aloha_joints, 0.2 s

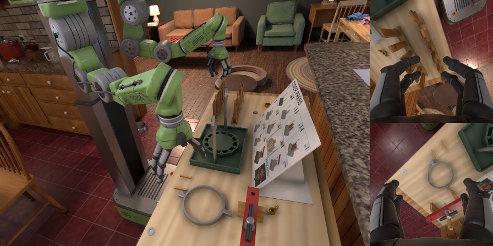R joints 24 0 82 30 122 145 45, 509 -390 231, 0 0 -100, 60 80 0, 126, tips 18 -74 147, 18 74 147, -18 74 147, -18 -74 147. L joints 10 -19 84 54 76 -165 41, 476 266 228, 0 0 -100, -91 41 0, 46, tips 18 31 147, 18 -31 147, -18 -31 147, -18 31 147. Torso joints 758. Base. Camera 716 -755 668, -35 74 -58, 93 35 -11
[0.176, -0.329, 1.461, 0.940, 1.321, -2.884, 0.717, 0.36, 0.018, 0.031, 0.147, 0.018, -0.031, 0.147, -0.018, -0.031, 0.147, -0.018, 0.031, 0.147, 0.424, -0.002, 1.428, 0.516, 2.137, 2.527, 0.783, 1.00, 0.018, -0.074, 0.147, 0.018, 0.074, 0.147, -0.018, 0.074, 0.147, -0.018, -0.074, 0.147, 0.758, 0.000, 0.000, 0.000]

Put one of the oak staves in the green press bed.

[0.130, -0.254, 1.401, 0.913, 1.283, -2.834, 0.265, 0.36, 0.018, 0.031, 0.147, 0.018, -0.031, 0.147, -0.018, -0.031, 0.147, -0.018, 0.031, 0.147, 0.424, -0.003, 1.408, 0.538, 2.136, 2.529, 0.781, 1.00, 0.018, -0.074, 0.147, 0.018, 0.074, 0.147, -0.018, 0.074, 0.147, -0.018, -0.074, 0.147, 0.761, 0.000, 0.000, 0.000]
